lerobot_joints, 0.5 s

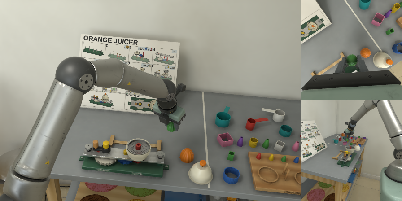R joints 29 32 -14 93 19 36 -24, 536 -390 147, 32 -18 -93, -49 -87 0, 34. Torso joints 532. Base. Camera -473 -351 990, 81 4 -59, 9 -99 5
{"j1.pos": 29.3, "j2.pos": 32.2, "j3.pos": -14.1, "j4.pos": 92.8, "j5.pos": 19.4, "j6.pos": 35.7, "j7.pos": -24.5, "grip.pos": 31, "t1.pos": 531.6, "forward.pos": 0.0, "left.pos": 0.0, "turn_left.pos": 0.0}

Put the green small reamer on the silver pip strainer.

{"j1.pos": 24.4, "j2.pos": 17.1, "j3.pos": -13.0, "j4.pos": 117.1, "j5.pos": 17.5, "j6.pos": 26.4, "j7.pos": -25.2, "grip.pos": 26, "t1.pos": 531.6, "forward.pos": 0.0, "left.pos": 0.0, "turn_left.pos": 0.0}
